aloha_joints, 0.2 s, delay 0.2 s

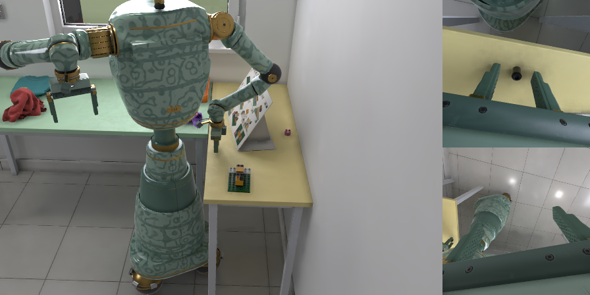R joints 112 77 -90 114 151 -133 87, 361 -391 527, 1 0 -100, 0 -100 0, 110. L joints 26 48 -123 111 17 -69 13, 23 247 22, 0 0 -100, -88 48 0, 50. Torso joints 477. Base. Camera 1621 -495 1233, -74 36 -57, 42 91 2
[0.452, 0.845, -2.141, 1.939, 0.294, -1.207, 0.219, 0.46, 1.959, 1.347, -1.575, 1.983, 2.642, -2.327, 1.523, 1.00, 0.477, 0.000, 0.000, 0.000]

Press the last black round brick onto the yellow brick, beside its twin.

[0.451, 0.845, -2.142, 1.936, 0.292, -1.204, 0.219, 0.00, 1.959, 1.347, -1.575, 1.983, 2.642, -2.327, 1.523, 1.00, 0.477, 0.000, 0.000, 0.000]
